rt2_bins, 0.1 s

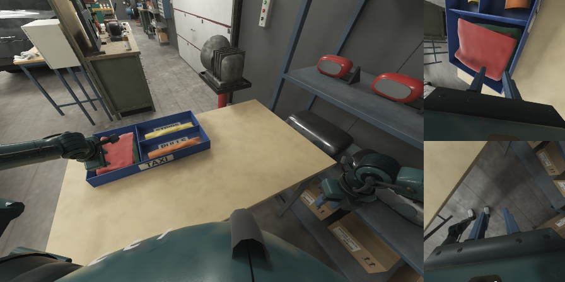R 378 -316 131, 6 -1 -100, 5 -100 1, 36. L 418 505 141, 42 30 -85, -70 -49 -52, 37. Base. Head 10 45. Camera 109 14 628, 70 12 -71, 17 -98 0

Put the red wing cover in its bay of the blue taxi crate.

0 128 128 128 128 128 128 172 126 126 135 125 132 128 162 128 128 128 128 128
